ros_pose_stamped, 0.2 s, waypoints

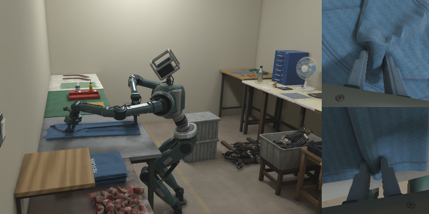R 262 126 826, 0 1 -100, 35 -94 -1, 18. L 673 376 833, 35 -20 -91, -52 -85 -1, 24. Base. Camera -256 2297 1639, 14 -95 -29, -99 -15 2
right_pose: {position: {x: 0.2615, y: 0.1256, z: 0.8258}, orientation: {x: -0.984, y: -0.180, z: 0.000, w: 0.005}}
right_gripper: {position: 0.0176}
left_pose: {position: {x: 0.6732, y: 0.3756, z: 0.8333}, orientation: {x: 0.941, y: -0.267, z: 0.201, w: 0.051}}
left_gripper: {position: 0.0238}
base: {forward: 0.0000, left: 0.0000, turn_left: 0.000}

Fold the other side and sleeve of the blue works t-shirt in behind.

right_pose: {position: {x: 0.2595, y: 0.1306, z: 0.8268}, orientation: {x: -0.984, y: -0.180, z: -0.001, w: 0.005}}
right_gripper: {position: 0.0254}
left_pose: {position: {x: 0.6734, y: 0.3763, z: 0.8334}, orientation: {x: 0.941, y: -0.268, z: 0.200, w: 0.050}}
left_gripper: {position: 0.0362}
base: {forward: 0.0000, left: 0.0002, turn_left: 0.000}
